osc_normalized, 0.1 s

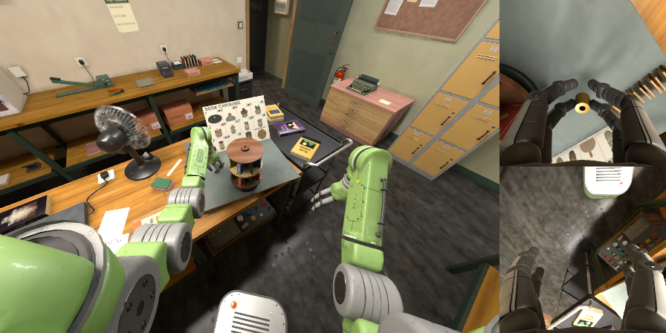R 469 -247 217, 0 0 -100, 0 100 0, 126, tips 18 -74 147, 18 74 147, -18 74 147, -18 -74 147. L 677 308 100, 16 -4 -99, 32 95 1, 14, tips 18 15 146, 18 -15 146, -18 -18 147, -18 18 147. Base. Head 10 48. Camera 113 15 792, 66 12 -75, 17 -98 0

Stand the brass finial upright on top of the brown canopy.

[0.000, 0.000, 0.000, 0.000, 0.000, 0.000, -1.00, 0.000, 0.000, 0.000, 0.000, 0.000, 0.000, 0.000, 0.000, 0.000, 0.000, 0.000, 0.000, -0.017, 0.011, 0.031, 0.102, -0.048, -0.124, 1.00, 0.000, -0.029, -0.013, 0.000, 0.042, -0.022, 0.000, 0.044, -0.023, 0.000, -0.041, -0.022, 0.000, 0.000, 0.000, 0.000, 0.000]
